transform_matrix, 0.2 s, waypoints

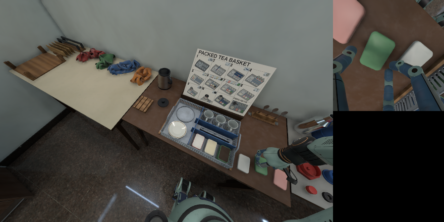R 351 -154 50, 0 0 -100, -9 100 0, 48, tips 0 -75 147, 9 5 147, -9 6 146. Base. Head 28 58. Camera 34 243 698, 47 25 -85, 48 -88 0
matrix: -0.996 -0.093 0.001 0.351 -0.093 0.996 0.002 -0.154 -0.001 0.002 -1.000 0.050; gripper: 0.048; thumb: 0.000 -0.075 0.147; index: 0.009 0.005 0.147; middle: -0.009 0.006 0.146
base: 0.000 0.000 0.000
head: 0.495 1.007

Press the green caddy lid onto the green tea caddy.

matrix: -0.997 -0.079 0.001 0.351 -0.079 0.997 0.000 -0.154 -0.001 0.000 -1.000 0.017; gripper: 0.047; thumb: 0.000 -0.075 0.146; index: 0.008 0.004 0.146; middle: -0.008 0.005 0.146
